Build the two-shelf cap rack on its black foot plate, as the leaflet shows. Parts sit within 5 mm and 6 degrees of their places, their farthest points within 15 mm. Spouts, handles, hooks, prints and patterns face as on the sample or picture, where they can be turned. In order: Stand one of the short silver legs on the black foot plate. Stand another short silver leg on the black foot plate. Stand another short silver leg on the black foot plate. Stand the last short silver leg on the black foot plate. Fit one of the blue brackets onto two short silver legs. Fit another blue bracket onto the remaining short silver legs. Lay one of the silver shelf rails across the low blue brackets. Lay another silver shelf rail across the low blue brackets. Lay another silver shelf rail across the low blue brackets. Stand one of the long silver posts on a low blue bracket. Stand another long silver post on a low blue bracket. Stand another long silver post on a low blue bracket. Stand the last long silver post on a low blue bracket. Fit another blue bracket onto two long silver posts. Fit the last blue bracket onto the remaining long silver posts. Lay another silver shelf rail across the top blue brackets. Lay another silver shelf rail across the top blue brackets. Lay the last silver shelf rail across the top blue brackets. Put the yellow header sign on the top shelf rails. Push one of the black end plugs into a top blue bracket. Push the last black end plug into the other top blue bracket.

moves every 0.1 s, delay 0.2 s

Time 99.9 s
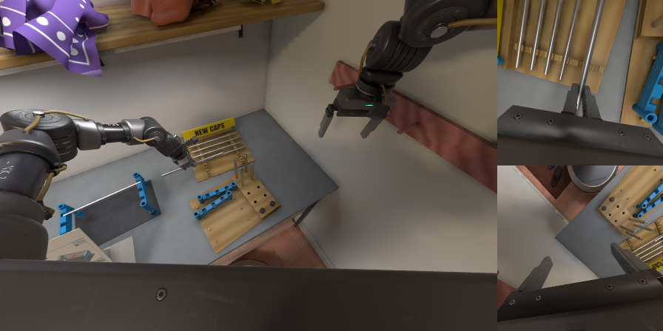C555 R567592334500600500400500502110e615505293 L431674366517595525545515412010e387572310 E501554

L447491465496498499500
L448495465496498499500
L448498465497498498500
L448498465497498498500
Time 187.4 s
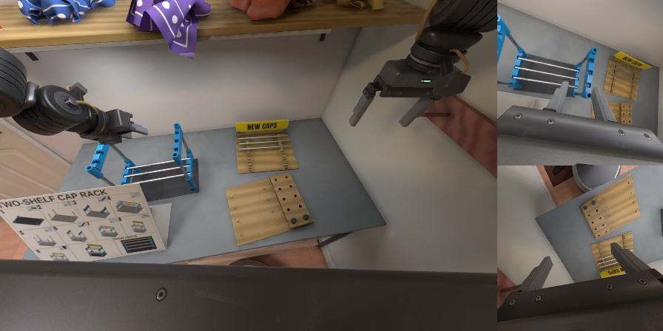C555 R577573326500600500400500501110e623495273 L414600344508582557597481515044e357533278 E501554

B500500582
B500500581
B500500578
B501500575
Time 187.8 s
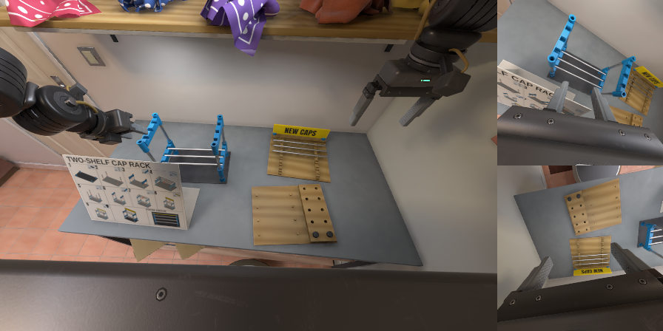C555 R577573326500600500400500501110e621495277 L414600344508582557597481515044e355534274 E501554

B500500571
B499500568
R501501497 B498500564
B499500555
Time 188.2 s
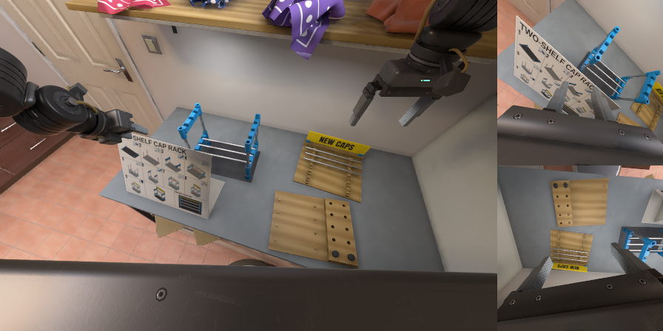C555 R577573326500600500400500501110e623495274 L414600343508582557597481515044e356533278 E501554

B500500545
L502500498 B501500536
B501500527
R502502499 L503500500 B501500517
